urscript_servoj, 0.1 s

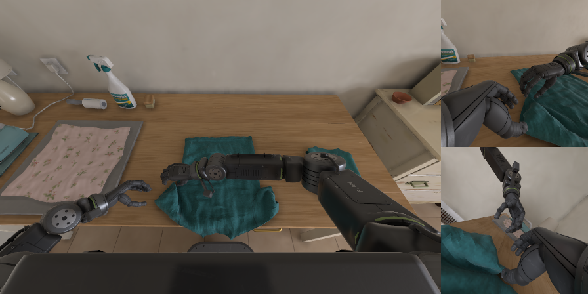R joints 54 16 -94 95 75 -15 -24, 359 180 843, 1 48 -88, 0 88 48, 35, tips 13 16 104, 17 63 105, 3 63 105, -10 63 102, -23 65 92. L joints -55 51 22 130 87 -32 7, 302 254 870, -2 -68 -73, -100 3 -1, 35, tips 12 -16 104, 18 -63 105, 4 -63 105, -11 -64 102, -23 -65 92. Torso joints 742. Base. Head 0 54. Camera 124 2 1403, 58 0 -81, 0 -100 0
servoj([0.9368, 0.2862, -1.6477, 1.6559, 1.3152, -0.2657, -0.4236]) # right
rq_move(145) # right
set_thumb([0.013, 0.016, 0.104]) # right
set_index([0.017, 0.063, 0.105]) # right
set_middle([0.003, 0.063, 0.105]) # right
set_ring([-0.010, 0.063, 0.102]) # right
set_little([-0.023, 0.065, 0.092]) # right
servoj([-0.9531, 0.8925, 0.3805, 2.2688, 1.5221, -0.5543, 0.1205]) # left
rq_move(145) # left
set_thumb([0.012, -0.016, 0.104]) # left
set_index([0.018, -0.063, 0.105]) # left
set_middle([0.004, -0.063, 0.105]) # left
set_ring([-0.011, -0.064, 0.102]) # left
set_little([-0.023, -0.065, 0.092]) # left
set_torso([0.742])
set_base([0.000, 0.000, 0.0000])
set_head([-0.0015, 0.9496])

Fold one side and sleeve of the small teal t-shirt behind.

servoj([0.9417, 0.2994, -1.6168, 1.6978, 1.2607, -0.3040, -0.3584]) # right
rq_move(144) # right
set_ring([-0.010, 0.064, 0.102]) # right
set_little([-0.023, 0.065, 0.091]) # right
servoj([-0.8872, 0.9860, 0.4010, 2.2794, 1.4927, -0.6259, 0.1496]) # left
rq_move(144) # left
set_thumb([0.013, -0.015, 0.104]) # left
set_ring([-0.011, -0.063, 0.102]) # left
set_base([0.000, 0.000, 0.0002])
